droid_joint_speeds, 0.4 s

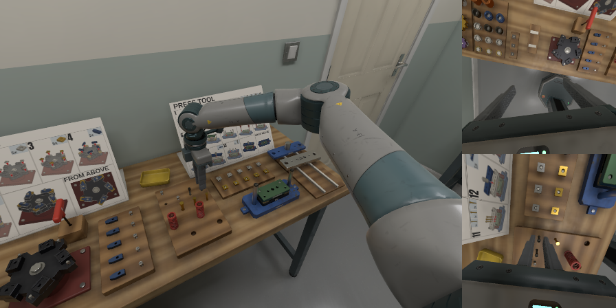R joints 93 27 -104 86 -86 77 -38, 673 -148 877, 0 0 -100, -100 -9 0, 22. L joints 110 76 -78 128 -65 111 -98, 391 402 1125, 0 0 -100, 41 -91 0, 128. Torso joints 682. Base. Camera 135 -33 1421, 73 -31 -61, -39 -92 0

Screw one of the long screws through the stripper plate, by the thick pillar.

[0.00, 0.00, 0.00, 0.00, 0.00, 0.00, 0.01, 1.00, 0.00, 0.00, 0.00, 0.00, 0.00, 0.00, 0.00, 0.00, 0.000, 0.000, 0.000, 0.000]
